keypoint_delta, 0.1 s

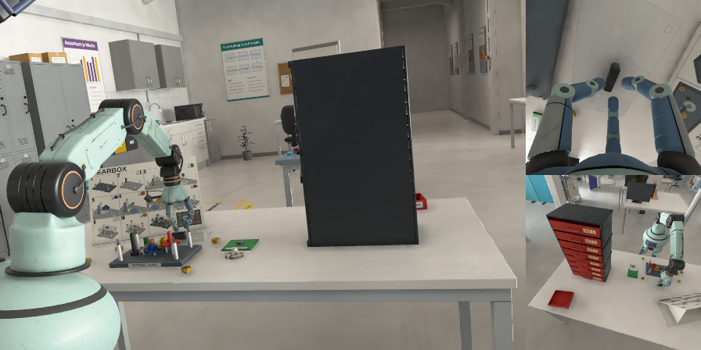R -347 418 1667, 1 100 0, 26 0 97, 29, tips 0 -23 146, 20 11 147, -19 11 146. Base. Camera 472, -2 16 99, 99 12 0

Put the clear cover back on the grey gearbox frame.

R498503500498500485495500514t500493500i506504500m494504500 B500500500
